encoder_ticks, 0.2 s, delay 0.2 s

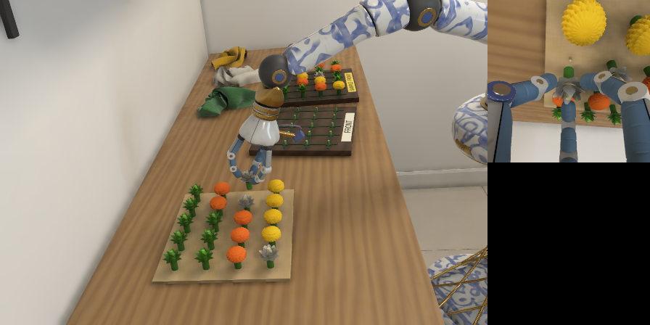R joints -10 62 -19 52 15 49 -55, 765 1 74, 32 -7 -94, 62 77 16, 30, tips 0 -23 146, 20 11 146, -21 12 146. Torso joints 511. Base. Camera 986 1075 663, -17 -87 -45, -96 25 -11
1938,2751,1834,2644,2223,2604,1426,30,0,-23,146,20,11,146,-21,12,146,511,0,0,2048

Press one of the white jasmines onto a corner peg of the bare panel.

1986,2642,1825,2785,2249,2576,1325,16,0,-16,143,10,6,142,-10,5,142,512,0,0,2048
